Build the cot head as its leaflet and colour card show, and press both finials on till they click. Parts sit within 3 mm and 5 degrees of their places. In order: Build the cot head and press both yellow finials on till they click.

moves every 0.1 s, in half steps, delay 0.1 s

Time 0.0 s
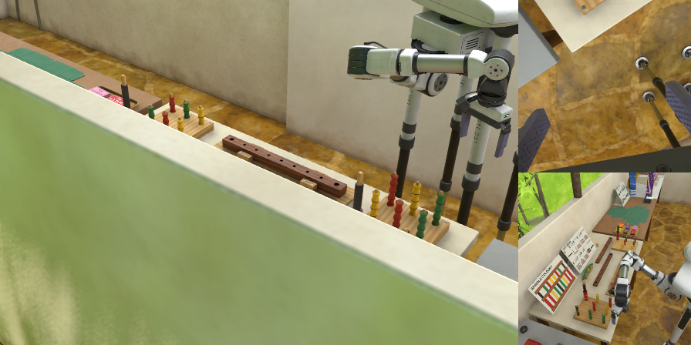C534 R648721612500600500447500585110e575682661

hold
R500496500
R500484500e500484500
R500468500e500466500
R500452500e500452500
R500444500e502448500
R500444500e502450500
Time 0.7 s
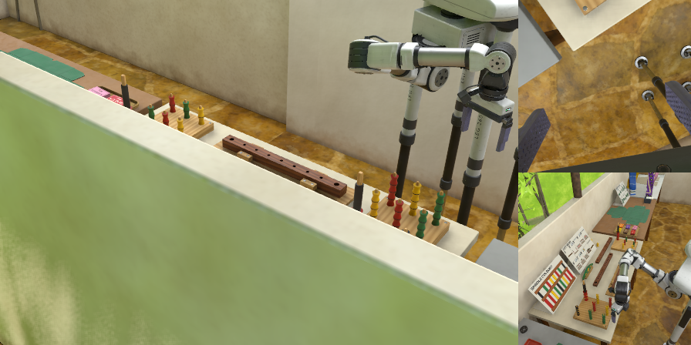C534 R648715612500600500448500585110e575677661

R500450500e502452500
R500456500e500456500
R500458500e500456500
R500458500e500458500
R500458500e500458500
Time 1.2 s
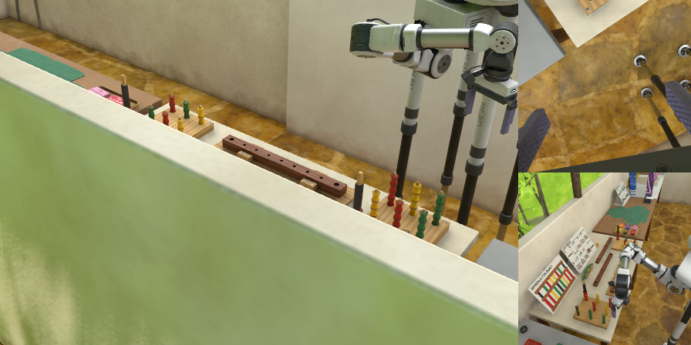C534 R648702612500600500447500585110e575665661

R500462500e498460500
R500476500e496468499
hold
hold
hold
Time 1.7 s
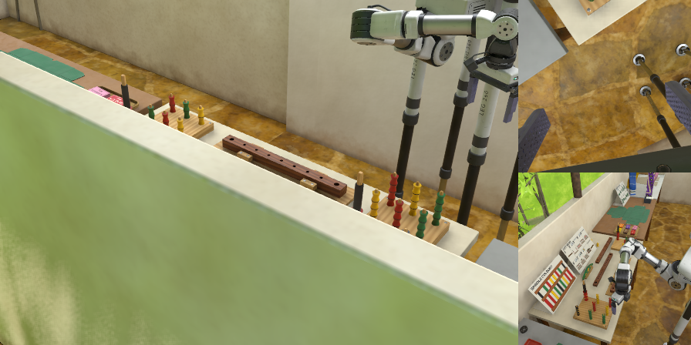C534 R648695612500600500447500585110e575656661

R500496500
hold
hold
B501498501
B504494504
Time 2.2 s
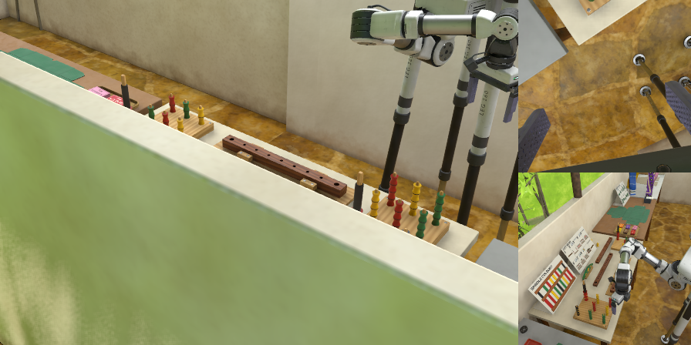C534 R648695612500600500447500585110e575656661

B508488508
B511482511
B514477514
B518472518
B521468521
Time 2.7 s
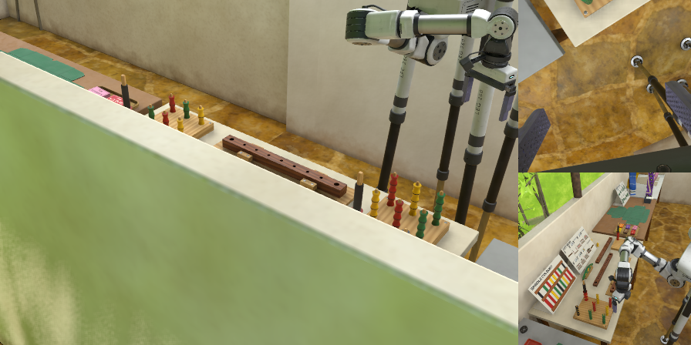C534 R645695614500600500445500584110e571656661

B523464523
B525461525
B527458527
B529456528
B530455529
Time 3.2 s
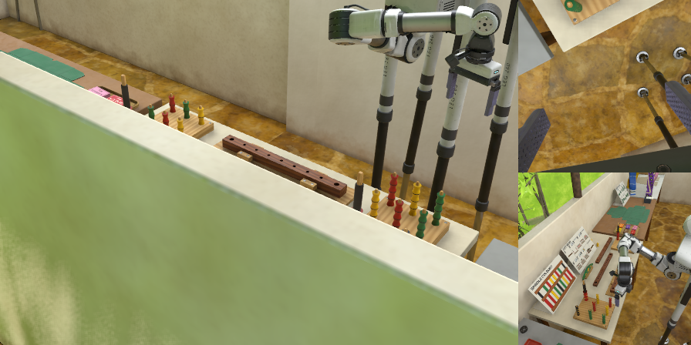C534 R636694620500600500438500579110e558656661

B530455529
B529455529
B529456528
B528457528
B527459526
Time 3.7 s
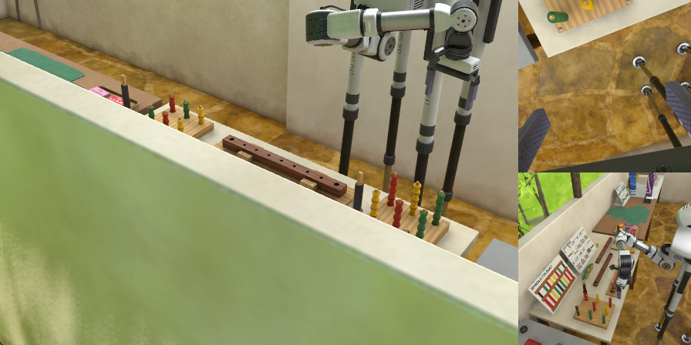C534 R624694626500600500431500572110e543656659

B524462524
B522466522
B519470520
B516475517
B513480513
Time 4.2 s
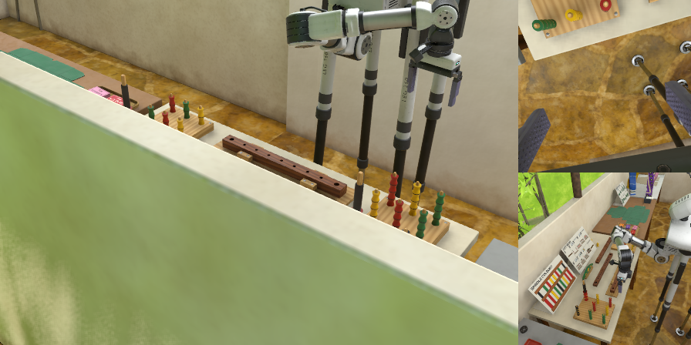C534 R614694631500600500425500566110e530656656

B510485509
B506490506
hold
hold
hold
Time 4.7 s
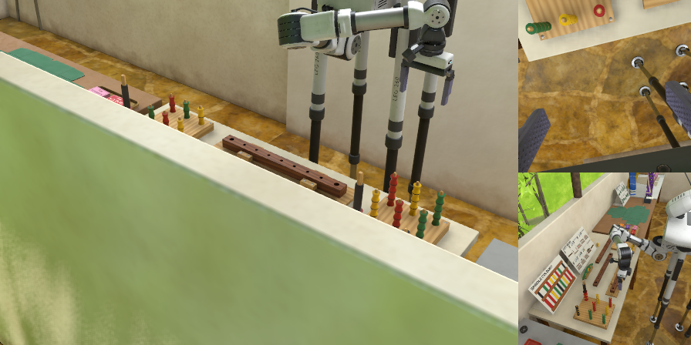C534 R610695632500600500423500564110e526656655

hold
hold
R488500506500500500460
R475500511500502500460
R450502519500502500460
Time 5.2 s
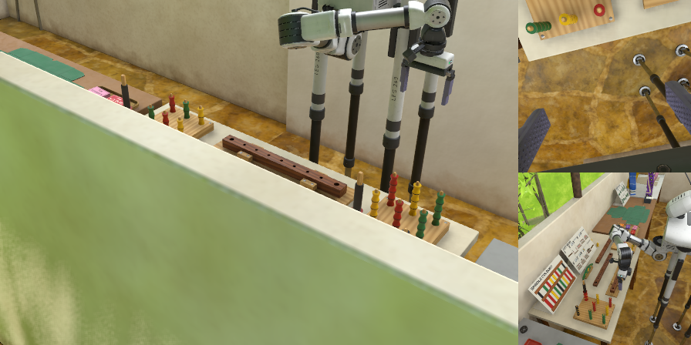C534 R610695632500600500423500564110e526656655

R428502528500504502500
R407502536500506502460
R396502540500508502461
R390504542500508502500
R387504544500508502500e415524585
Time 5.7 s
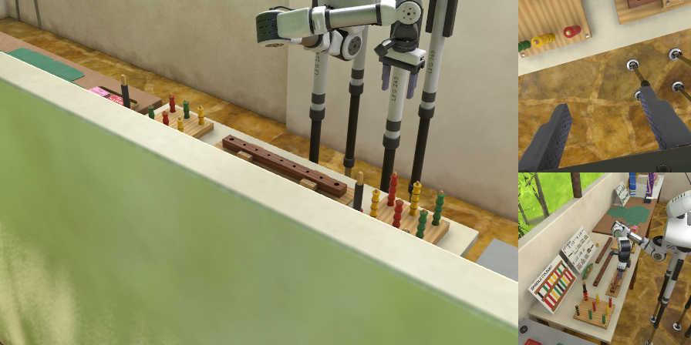C534 R592695639499600499426500567058e509659666

R389504544501508502500e417504608
R390502542501510502500e426502614
R390502542500510502500e438498625
R390504542500510502500e445506629
R389504544499510504500e458500638
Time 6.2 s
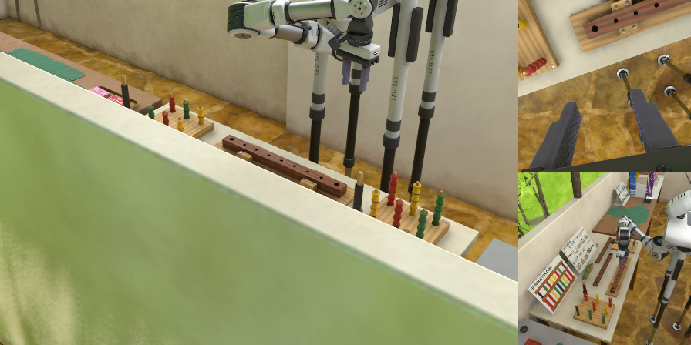C534 R564696650498600499431500573048e489662692

R389502544499510504500e469500641
R390502542499512504500e484492646
R390502542499512504500e493502636
R390502542499512504500e506498633
R390502542500512502500e519492630
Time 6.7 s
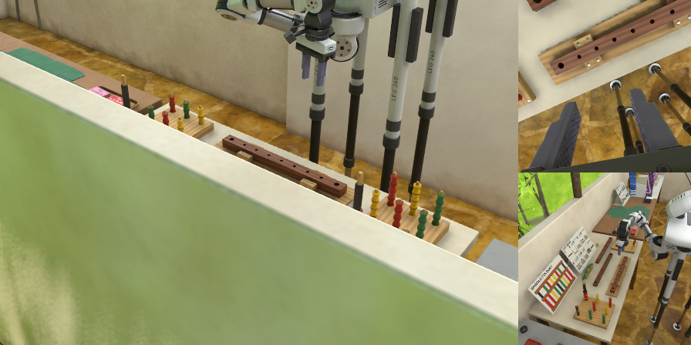C534 R536696661495600498438499579048e482663728

R390504542500512502500e526494619
R390502542499512504500e522510600
R390502542499514504500e530502591
R388504542499514504500e530502581
R390502542499514504500e527506568
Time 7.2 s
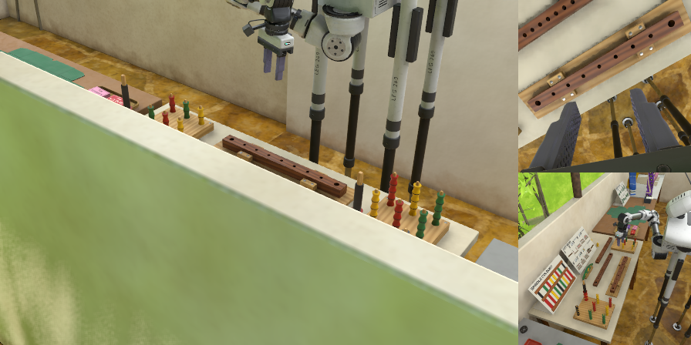C534 R508697672494600497447499585048e487663757

R390502542499512504500e530498558
R390504542499512504500e529496550
R388502542499512504500e522504540
R390502542499514504500
R388504542499514504500
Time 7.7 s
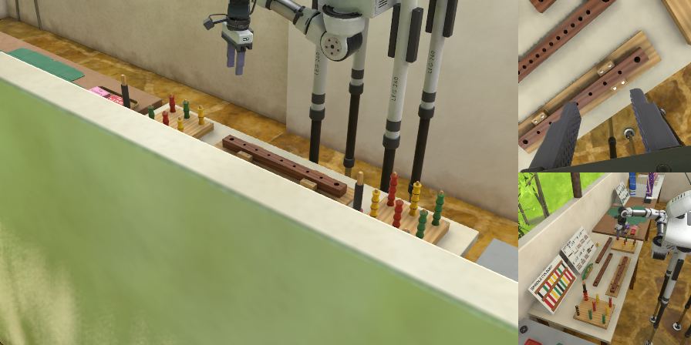C534 R480698683491600497457499590048e494664771

R390504542499514504500
R390504542499512504500
R390504540499512506500
R388506540499512506500
R388506540499512504500
